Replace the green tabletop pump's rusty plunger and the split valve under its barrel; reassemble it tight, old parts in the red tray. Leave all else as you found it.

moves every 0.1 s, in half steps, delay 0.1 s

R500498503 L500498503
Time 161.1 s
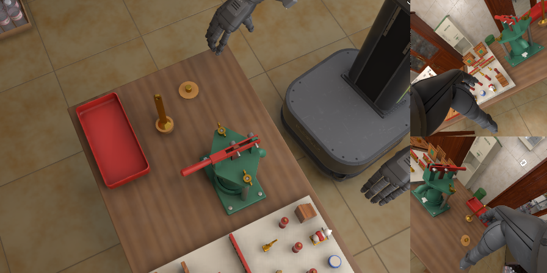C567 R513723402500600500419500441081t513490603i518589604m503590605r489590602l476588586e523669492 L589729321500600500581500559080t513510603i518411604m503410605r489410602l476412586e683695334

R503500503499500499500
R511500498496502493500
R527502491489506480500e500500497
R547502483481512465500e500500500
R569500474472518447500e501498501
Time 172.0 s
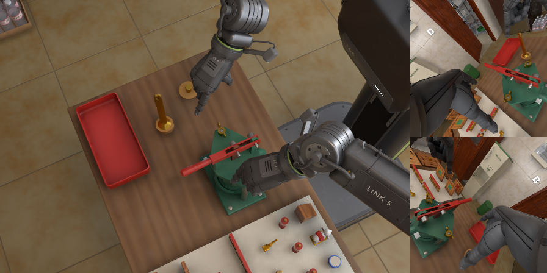C567 R501716361500600500430500429060t513490603i513587604m505537562r492534556l482533550e510667454 L523716316500600500600500510060t513510603i513413604m505463563r491467556l481467551e607671272

R514502478495512496500t500512501i500488501 L484498508500518500500t500495501i500505501
R519504467494516495500t500513500i500492499 L473498510500528500500t500494500i500501499
R526506457492522494500t500512500i500492499 L465498511500536500500t500494500i500499499
R531508448488526493500t500508500i500495500 L459498515499542502500t500495500i500497498
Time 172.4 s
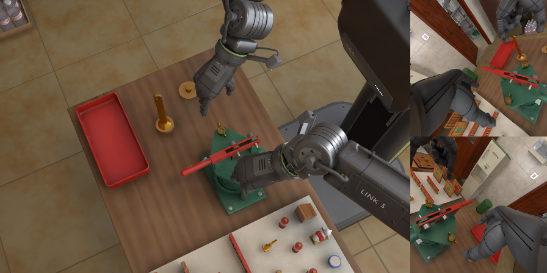C567 R503717358502600498425500434038t513504605i513573606m505537562r492534556l482533550e510667451 L520716317501600500600499499047t513502604i513422607m505463562r492466555l482467550e605671273

R534512443486530492500t501514499i501487499m500500499r500500499l500500499 L457498515500544503500t500495500i500497498
R534516443486530492500t499500500i500499500m500500501l501500500e500490428 L455498517500546503500t500495500i500497498
R531522448489528492500t500499500i500498500m500500501 L453498517502546501500t500495500i500492498
R525526459490524493500t499499500l500500501 L453500517502546501500t500495500
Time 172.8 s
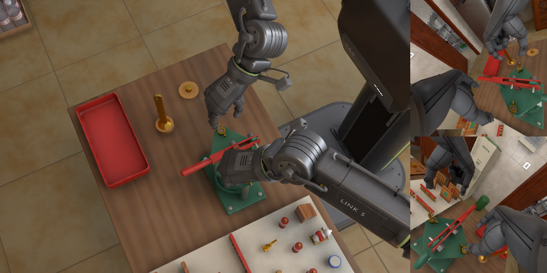C567 R508719348505599490415499447025t513513604i513565605m505537562r492534555l482533550e509665440 L512716320500600500596499474041t513496604i513423607m505463562r492466555l482467550e599674273

R517526473492520494500 L453502517500546500500t500496500
R511524485495514496500t500502500 L453502517499546502500t500496500e444520519
R506516495497508498500 L454502519499546502500t500496500e442520522
R503510500r500500501 L454504519500546503500e441524524
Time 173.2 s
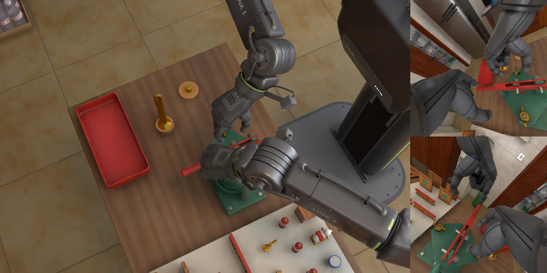C567 R511724343507599486410500457025t512513604i513565605m505537563r492534555l482533550e509665432 L504716322501600500586499449039t513491604i513417606m505463562r492466555l482467550e590677276

L455506517502546501500t500497500e438528527
R502500501 L454510516500546500500
L457514515499546502500t500498500
L458518517499546502500t500498500
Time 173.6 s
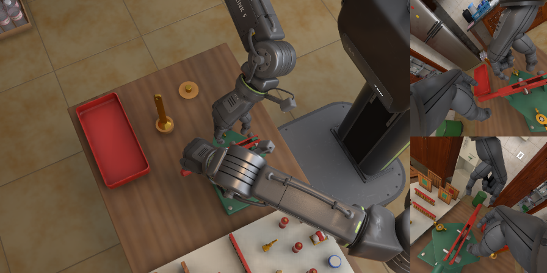C567 R511725343507599485410500457025t513514604i513565605m505537563r492534556l482533550e509666431 L496718325501600500570499428036t513488604i513417606m505463562r492466555l482467550e581681280

L465524514500544503500
L475526511502540501500
L485526507502532501500t500499500
L492524504500522500500
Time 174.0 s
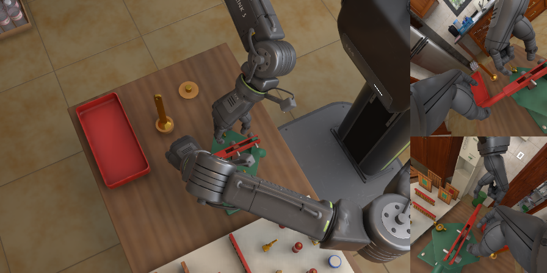C567 R511724343507599485410500457025t513514604i513565605m505537563r492534556l482533550e509666431 L490722327500600500550500413034t513487604i513416606m505463562r492466555l482467550e571686286

L499520502499512502500t500499500
L502512501499506502500t500499500i500503501
Lt501481496i500522502m500500498r500500498l500500498
Lt500499500i500502499m500501500r500501500l500500499
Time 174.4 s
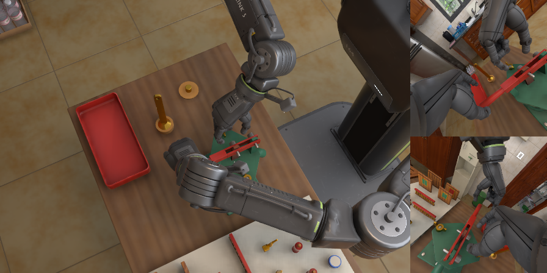C567 R511724343507599485410500457025t513514604i513565605m505537563r492534556l482533550e509666431 L489725327500600500543500410031t513485604i513419606m505463562r492466555l482467550e569690287

L502498501t500500501i500497498m500500501r500500501
Lt499503502i500493498r500500501l500500501
Li500502499
Lt500496500i500505500
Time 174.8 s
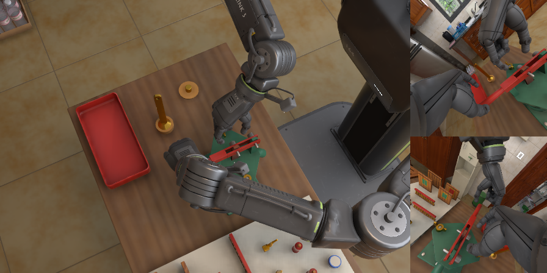C567 R511724343507599485410500457025t513514604i513565605m505537563r492534556l482533550e509666431 L489725327500600500543500410025t513481605i513422605m505463563r492466555l482467550e569690287

Lt500495500i500505500
R503498500 Lt500495499i500506500
hold
Lt500497500i500505500
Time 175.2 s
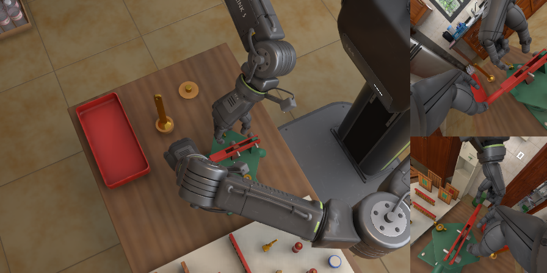C567 R511724343507599485410500457025t513514604i513565605m505537563r492534556l482533550e509666431 L489725327500600500543500410016t513475604i513430605m505463563r492466555l482467550e569690287

Li500505500
Li500505500
Lt500496500i500505500
Lt500496500i500505500
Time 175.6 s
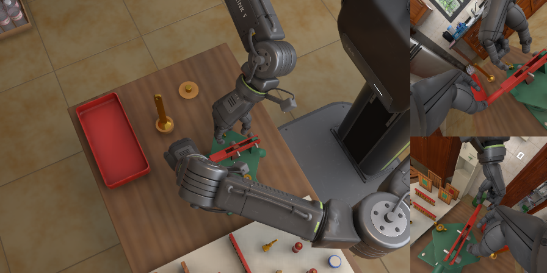C567 R511724342507599485410500457025t513514604i513565605m505537563r492534556l482533550e509666431 L489725327500600500543500410011t513473605i513435605m505463563r492466555l482467550e569690287

Li500505500
Li500505500
Li500505500
Li500505500
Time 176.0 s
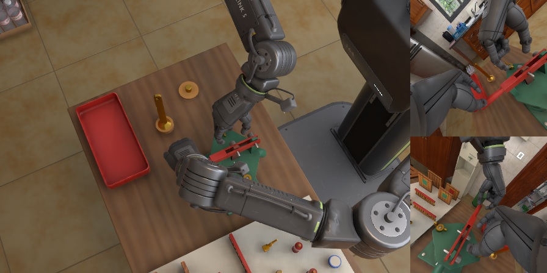C567 R511724342507599485410500457025t513514604i513565605m505537563r492534556l482533550e509666431 L489725327500600500543500410005t513470605i513441605m505463563r492466555l482467550e569690287

Li500505500
Li500505500
Li500505500
Li500505500
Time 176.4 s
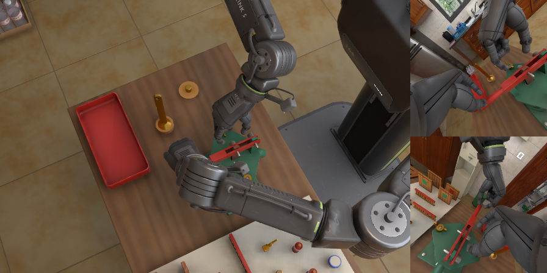C567 R511724342507599485410500457025t513514604i513565605m505537563r492534556l482533550e509666431 L489725327500600500543500410002t513469605i513447606m505463563r492466555l482467550e569690287

R503500502t500502500i500498500 Lt501488496i502512496m500500499
R503510500t500505500i500495500 L502504501t500499500i500502500
R503522500 L502512501498500499500i500499501
R502532497t500504500i500495500 L502518501t499504501i499498501
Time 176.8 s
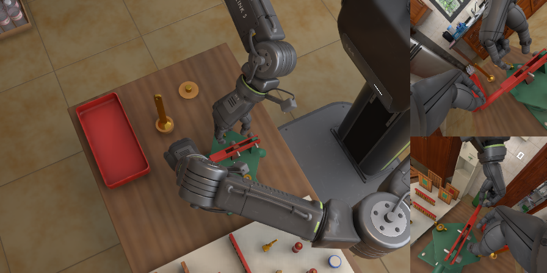C567 R511725342507599485410500457020t513517604i513562605m505537563r492534556l482533550e509666431 L489725327500600500543500410000t513466604i514453605m505463562r492466555l482467550e569690287

R504534495499500502500t500504500i500495500 L502518501m500500501
R504528495t500504500i500495500 L503514502
R504518498t500504500i500495500 L503512502
Rt500504500i500495500 L503510502
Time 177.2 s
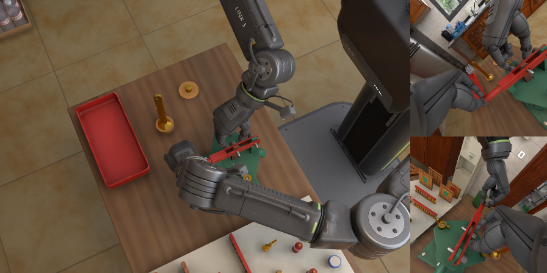C567 R512731341507599485410500457013t513521604i513556606m505537563r492534556l482533550e508668429 L489728327500600500543500410000t512469605i513452605m505463563r492466555l482467550e568691287

R502504501t500504500i500495500 L502508501
Rt500504500i500494500
Rt500504500i500494500
Rt500505500i501494500
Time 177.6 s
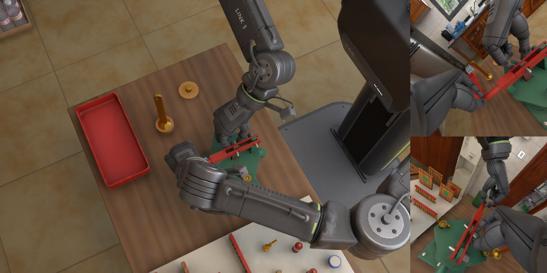C567 R512731341507599485410499457005t513526605i513551606m505537563r492534556l482533550e507669429 L489729327500600500543500410000t512469605i513452605m505463563r492466555l482467550e568692287

Rt500501500i500496499 Lt501500500
Rt500505498i501492497m500500499r500500499l500500499
Rt501510497i502488495m500500497r500500497l501500498
Rt501511496
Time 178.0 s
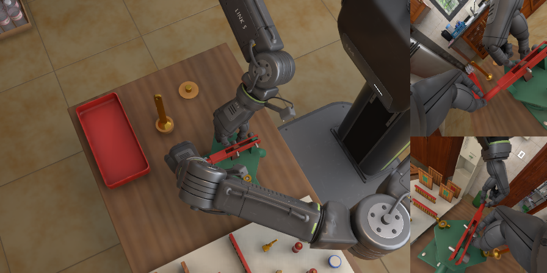C567 R511731341507599485410499457004t513527605i513549606m505537562r492534555l482533550e507669429 L489729327500600500543500410000t513469605i513452605m505463563r492466555l482467550e568692287

Rm500500497l501500498
Rt501510497m500500497r500500498l501500498
Rr500500498
R499498509m500500497r500500498l500500498
R492498521
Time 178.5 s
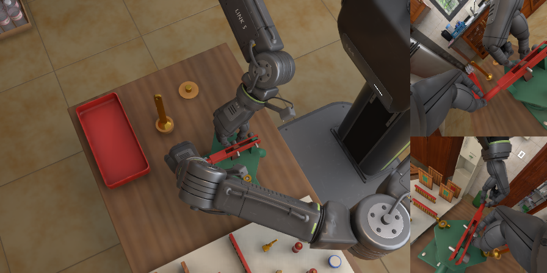C567 R512731341507599485410500457003t513527604i513549606m505537558r492534552l483533547e507669429 L489729327500600500543500410000t513469605i513452605m505463563r492466555l482467550e568692287

R486498537m500500497r500500498l500500498
R481498546e497500548 Lt500499499i500501500
R484492553501502498500m500500498r500500498l500500498e501496553
R493476557503502500500e508486558 Le499496502
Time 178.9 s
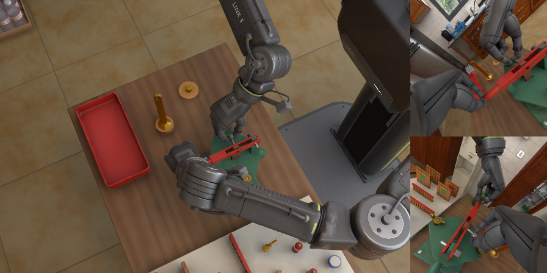C567 R509731346507599484410499457003t513527604i513548605m505537555r492534550l483533545e507670434 L489729327500600500543500410000t513469605i513452605m505463563r492466555l482467550e568692287

R510466557504500501500m500501498r499501498l500501499
R530470554505500504500e515474541 Lt500499500i500502500
R549492545506500502500e520464517 Lt500496499i501506498m500500499r500500499l500500499
R560528536508500503500e514472491 Lt500493498i501508497m500500497r500500498l500500498
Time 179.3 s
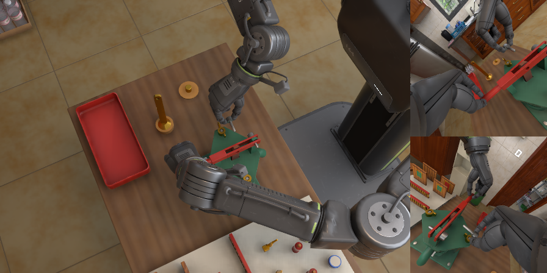C567 R510727355506599486409500458004t512527604i513548605m505538553r491534548l482534544e508667443 L489729327500600500543500410000t513470604i513452606m505463563r492466555l482467550e568691287

R562566528508500503500e505490466 Lt501493498r500500497l501500498
R559596521509500504500e498500439 Lm500500497l501500498
R553614516509500504500e492514420 L503502500m500500497r500500498l501500498
R545624513509498504500e484536409 Lr500500498
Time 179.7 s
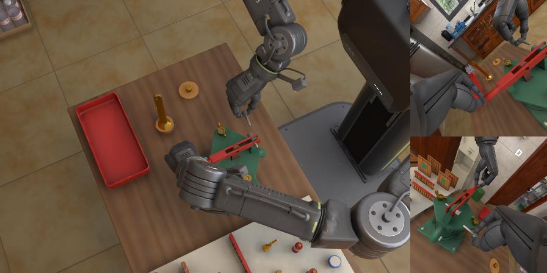C567 R519736361504599490409499458004t512527604i513548605m505538553r491534548l482534543e510664439 L489729327500600500543500410000t513467603i514456604m505463560r492466553l482467548e568691287

R540628509508498503500e486546403 Lm500500497l500499498
R534632508508500503500e489558396
R530630507508500503500e492570402
R522624507508500503500e487594423 Lr500499499
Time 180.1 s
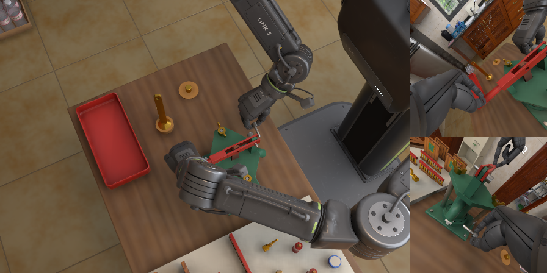C567 R526757362502600495410500457004t512527604i513548605m505538553r491534548l482534543e508670423 L489729327500600500543500410000t513467603i514456604m505463556r492467551l482466546e568691287

R516610505508500503500
R512592504
R508570503503500502500
R503552502
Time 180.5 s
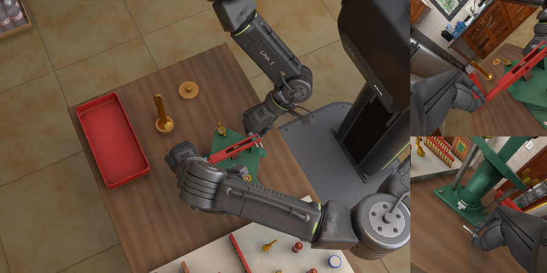C567 R529776363500600499409500458004t512527604i513548605m505538553r491534548l482534543e506684412 L489729327500600500543500410000t513467603i514456604m505463556r492466550l482466545e569691287

R502534501
hold
hold
hold
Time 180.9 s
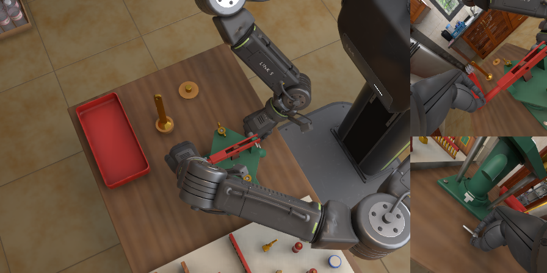C567 R529783363500600500410500457004t512527604i513548605m505538553r491534548l482534543e506691409 L489729327500600500543500410000t513467603i514456604m505463556r492466550l482466545e569691287

hold
Rt501506498i501494498r500501500 Lt500498499i500503499r500499500
R500496500t500501500i500499500r500500499 L502500501t500507501i499493501m500500502r500500501l500500501
Rt500499500i500501500r500499500 Lt500518501i499481501m500499503r500500502l501502503
R502494501t500499500i500502500r500499500 L502496501t500521501i499477501m500501505
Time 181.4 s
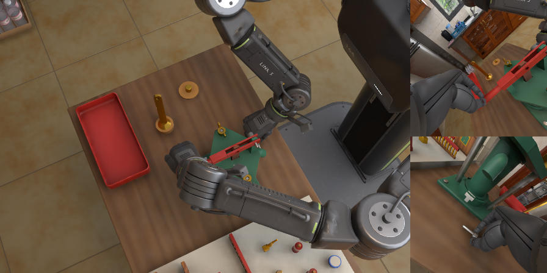C567 R529783363500600500410500457005t512526604i513549606m505538553r491535547l482534543e506691409 L489729327500600500543500410000t513470604i514453605m505463557r492466551l482466546e569691287

R502480501t500498500i500502500e504482501 L502484501t500516500r500500502l500501502
R503460502t500498500i499503500e505464506 L503470502500498500500t500508500m500501503l500500501
R499430502t500493500i499509500m500500502r500500503l500500501e506438519 L508462499500490500500r500500502l500500501
R496406502t500488500i499514500m500499506l500499503e507422535 L516462492500482500500l500500501
